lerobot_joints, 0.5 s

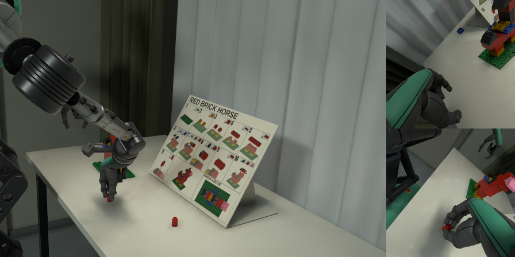R joints 42 63 -81 100 103 -41 -76, 329 -195 35, 0 0 -100, -1 100 0, 7, tips 15 36 124, 24 59 126, 6 58 125, -10 40 62, -21 39 55. L joints 29 84 -70 127 17 -38 66, 351 274 107, 0 0 -100, -98 19 0, 28, tips 15 -17 124, 15 -77 125, 7 -44 74, -10 -40 66, -21 -39 60. Torso joints 341. Camera -11 -1219 537, 48 83 -27, 87 -49 6
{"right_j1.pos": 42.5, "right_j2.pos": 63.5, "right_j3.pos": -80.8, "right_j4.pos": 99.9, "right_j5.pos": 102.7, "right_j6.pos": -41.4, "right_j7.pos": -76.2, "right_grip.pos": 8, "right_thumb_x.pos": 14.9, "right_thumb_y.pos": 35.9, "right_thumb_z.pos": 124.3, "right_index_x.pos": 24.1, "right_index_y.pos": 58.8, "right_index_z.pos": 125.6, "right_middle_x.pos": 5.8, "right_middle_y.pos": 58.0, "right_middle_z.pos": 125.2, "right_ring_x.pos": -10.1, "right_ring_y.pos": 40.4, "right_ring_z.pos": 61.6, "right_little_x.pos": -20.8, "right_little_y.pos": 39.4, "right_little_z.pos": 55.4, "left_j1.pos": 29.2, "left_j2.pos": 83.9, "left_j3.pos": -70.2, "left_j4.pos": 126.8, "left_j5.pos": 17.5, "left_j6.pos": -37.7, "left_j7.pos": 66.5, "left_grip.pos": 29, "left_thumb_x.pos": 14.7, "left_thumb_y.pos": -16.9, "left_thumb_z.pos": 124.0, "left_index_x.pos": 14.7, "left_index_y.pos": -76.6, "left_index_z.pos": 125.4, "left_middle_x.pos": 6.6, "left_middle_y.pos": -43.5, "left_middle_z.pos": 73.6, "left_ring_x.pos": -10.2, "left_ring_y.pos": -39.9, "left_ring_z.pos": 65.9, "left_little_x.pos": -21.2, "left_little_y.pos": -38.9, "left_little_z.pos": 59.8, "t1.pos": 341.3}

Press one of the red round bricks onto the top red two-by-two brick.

{"right_j1.pos": 51.8, "right_j2.pos": 62.3, "right_j3.pos": -79.6, "right_j4.pos": 111.2, "right_j5.pos": 100.3, "right_j6.pos": -48.3, "right_j7.pos": -67.3, "right_grip.pos": 0, "right_thumb_x.pos": 16.8, "right_thumb_y.pos": 51.0, "right_thumb_z.pos": 119.3, "right_index_x.pos": 22.0, "right_index_y.pos": 50.7, "right_index_z.pos": 122.5, "right_middle_x.pos": 5.7, "right_middle_y.pos": 51.0, "right_middle_z.pos": 122.2, "right_ring_x.pos": -10.0, "right_ring_y.pos": 41.2, "right_ring_z.pos": 57.3, "right_little_x.pos": -21.3, "right_little_y.pos": 40.6, "right_little_z.pos": 51.6, "left_j1.pos": 29.2, "left_j2.pos": 83.8, "left_j3.pos": -70.2, "left_j4.pos": 126.7, "left_j5.pos": 17.4, "left_j6.pos": -37.7, "left_j7.pos": 66.5, "left_grip.pos": 29, "left_thumb_x.pos": 14.7, "left_thumb_y.pos": -17.0, "left_thumb_z.pos": 124.0, "left_index_x.pos": 14.7, "left_index_y.pos": -77.3, "left_index_z.pos": 125.4, "left_middle_x.pos": 6.6, "left_middle_y.pos": -43.5, "left_middle_z.pos": 73.7, "left_ring_x.pos": -10.3, "left_ring_y.pos": -40.4, "left_ring_z.pos": 65.9, "left_little_x.pos": -21.8, "left_little_y.pos": -39.6, "left_little_z.pos": 59.3, "t1.pos": 341.7}
